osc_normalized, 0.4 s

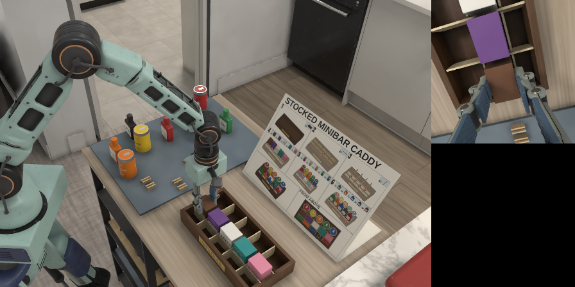R 503 127 956, 0 0 -100, -79 -61 0, 36. Base. Camera 541 -671 1909, -1 74 -67, 100 4 2

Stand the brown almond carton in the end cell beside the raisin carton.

[0.000, 0.000, 0.000, 0.000, 0.000, 0.000, 0.00, 0.000, 0.000, 0.000]
